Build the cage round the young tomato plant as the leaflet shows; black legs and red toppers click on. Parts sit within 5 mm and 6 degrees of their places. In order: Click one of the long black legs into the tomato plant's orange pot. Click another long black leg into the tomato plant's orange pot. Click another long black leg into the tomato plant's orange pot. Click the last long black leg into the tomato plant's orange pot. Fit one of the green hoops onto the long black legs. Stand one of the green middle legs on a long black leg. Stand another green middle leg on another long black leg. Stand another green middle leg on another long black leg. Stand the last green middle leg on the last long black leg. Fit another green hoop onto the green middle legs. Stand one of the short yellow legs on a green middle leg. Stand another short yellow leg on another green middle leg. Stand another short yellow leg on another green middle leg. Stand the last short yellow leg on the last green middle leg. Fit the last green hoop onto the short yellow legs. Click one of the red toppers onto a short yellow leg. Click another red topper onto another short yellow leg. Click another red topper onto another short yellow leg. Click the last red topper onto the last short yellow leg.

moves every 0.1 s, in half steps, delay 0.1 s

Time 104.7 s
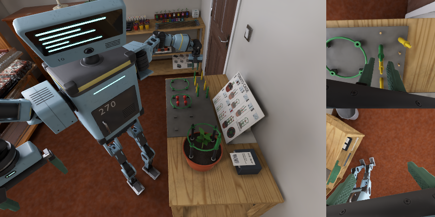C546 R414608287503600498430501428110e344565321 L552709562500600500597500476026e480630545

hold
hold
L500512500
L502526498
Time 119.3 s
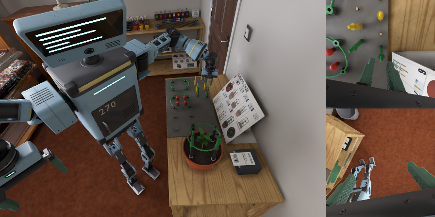C546 R414608287503600498430501428110e344565321 L569708506500600500597500476026e503624534

L502514498
L502526498
L502532498
L502534498
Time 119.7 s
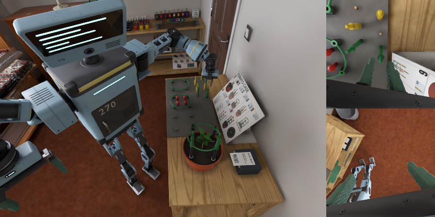C546 R414608287503600498430501428110e344565321 L570711506500600500597500476026e505624533

L500530498
L500522500
L500514500
L500508500
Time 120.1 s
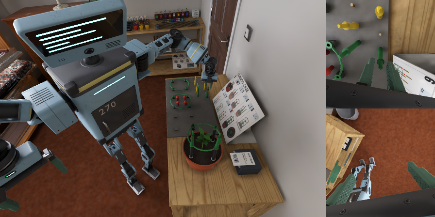C546 R414608287503600498430501428110e344565321 L570718505500600500597500476026e508625531

L500504500
hold
hold
L500500500500500500474
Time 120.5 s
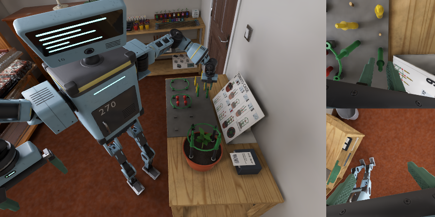C546 R414608287503600498430501428110e344565321 L570719505500600500597500476026e508625531

hold
hold
hold
L500496500
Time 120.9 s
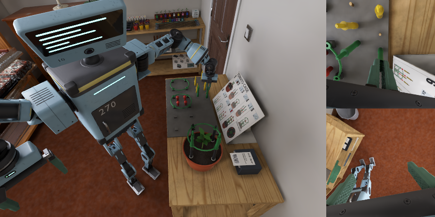C546 R414608287503600498430501428110e344565321 L570719505500600500597500476006e508625531

L500478500
L500456496
L502438476
L504428452e496502504
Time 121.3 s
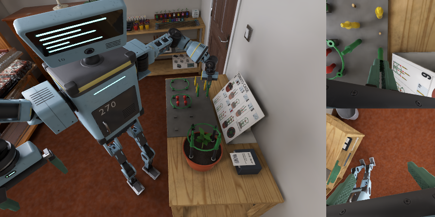C546 R414608287503600498430501428110e344565321 L570712504500600500597500476006e506624532

L506432428
L509442410
L510452402
L510454400
